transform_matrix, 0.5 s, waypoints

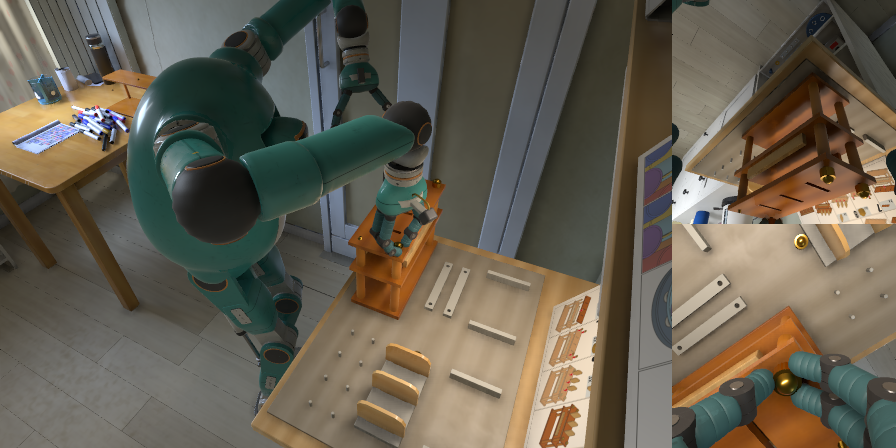R 386 -300 207, 1 1 -100, -85 -53 -1, 8, tips 0 -14 145, 12 11 146, -12 12 146. L 328 34 249, 12 -48 -87, 98 20 3, 126, tips 0 75 145, 12 -74 147, -12 -74 147. Base. Camera 323 -867 753, -6 75 -66, 100 4 -5
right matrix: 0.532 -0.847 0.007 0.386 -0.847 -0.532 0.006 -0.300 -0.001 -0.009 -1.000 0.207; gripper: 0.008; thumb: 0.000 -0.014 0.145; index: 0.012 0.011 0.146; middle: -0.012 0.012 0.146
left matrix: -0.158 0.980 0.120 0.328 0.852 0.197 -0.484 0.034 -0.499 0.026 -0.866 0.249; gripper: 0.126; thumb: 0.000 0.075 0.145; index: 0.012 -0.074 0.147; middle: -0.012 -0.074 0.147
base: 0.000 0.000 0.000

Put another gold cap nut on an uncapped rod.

right matrix: -0.601 -0.800 0.002 0.385 -0.799 0.600 0.017 -0.302 -0.014 0.009 -1.000 0.205; gripper: 0.000; thumb: 0.000 -0.003 0.140; index: 0.012 0.005 0.143; middle: -0.012 0.005 0.143
left matrix: -0.153 0.981 0.117 0.329 0.854 0.190 -0.483 0.034 -0.497 0.026 -0.868 0.250
